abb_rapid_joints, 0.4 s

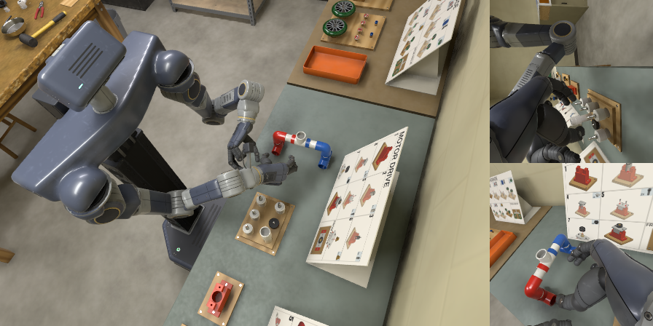R joints -58 31 30 101 15 -84 40, 417 174 156, -27 75 -61, 96 21 -17, 63, tips 15 8 124, 24 85 126, 6 86 125, -10 40 66, -22 39 60. L joints 88 22 -71 128 89 -104 -111, 327 126 144, 61 -45 -65, 59 81 0, 48, tips 15 -16 124, 24 -78 125, 6 -78 125, -10 -40 66, -21 -39 59. Torso joints 557. Base. Camera 677 -275 1072, -34 37 -87, 89 43 -16
T_ROB_R: MoveAbsJ [-57.9,31.5,30.0,101.4,14.8,-83.9,40.0], vmax, fine, tool0;
T_ROB_R: g_MoveTo 62.8;
T_ROB_R: Set_thumb [15.1,7.7,124.2];
T_ROB_R: Set_index [23.8,85.1,125.8];
T_ROB_R: Set_middle [6.0,86.0,124.7];
T_ROB_R: Set_ring [-10.1,40.0,65.6];
T_ROB_R: Set_little [-21.6,39.0,59.8];
T_ROB_L: MoveAbsJ [88.4,21.8,-70.6,128.4,88.6,-104.1,-111.3], vmax, fine, tool0;
T_ROB_L: g_MoveTo 47.5;
T_ROB_L: Set_thumb [14.9,-15.7,124.1];
T_ROB_L: Set_index [23.8,-78.0,125.2];
T_ROB_L: Set_middle [6.4,-78.4,125.1];
T_ROB_L: Set_ring [-9.8,-40.4,65.7];
T_ROB_L: Set_little [-21.0,-39.3,59.5];
Set_torso [556.8];
Set_base [0.0,0.0,0.0];

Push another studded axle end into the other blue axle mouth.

T_ROB_R: MoveAbsJ [-47.1,31.1,26.7,108.2,20.8,-91.5,6.9], vmax, fine, tool0;
T_ROB_R: Set_thumb [15.2,7.1,124.2];
T_ROB_R: Set_index [23.8,85.3,125.8];
T_ROB_R: Set_ring [-10.1,40.1,65.2];
T_ROB_R: Set_little [-21.4,38.6,59.8];
T_ROB_L: MoveAbsJ [95.4,7.8,-87.7,122.1,69.1,-101.4,-121.9], vmax, fine, tool0;
T_ROB_L: g_MoveTo 47.6;
T_ROB_L: Set_thumb [15.0,-15.5,124.1];
T_ROB_L: Set_index [23.8,-77.8,125.7];
T_ROB_L: Set_ring [-9.8,-40.4,65.3];
T_ROB_L: Set_little [-21.2,-39.4,58.8];
Set_base [-0.1,0.2,0.0];
